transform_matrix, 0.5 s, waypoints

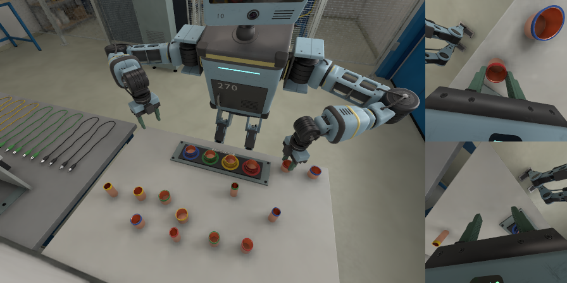R 366 -332 148, -1 0 -100, -87 49 1, 65. L 331 286 45, 0 -1 -100, 87 49 0, 43. Base. Camera 876 118 727, -63 -20 -75, -30 95 0
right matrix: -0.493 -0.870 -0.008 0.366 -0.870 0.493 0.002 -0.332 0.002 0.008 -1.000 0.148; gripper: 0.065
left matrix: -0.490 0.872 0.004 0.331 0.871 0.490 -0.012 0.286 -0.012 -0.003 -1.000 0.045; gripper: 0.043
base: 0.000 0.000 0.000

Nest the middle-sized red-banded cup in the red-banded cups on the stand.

right matrix: -0.494 -0.870 -0.008 0.366 -0.870 0.494 0.002 -0.332 0.002 0.008 -1.000 0.148
left matrix: -0.491 0.871 0.004 0.346 0.871 0.491 -0.011 0.247 -0.012 -0.002 -1.000 0.083; gripper: 0.032
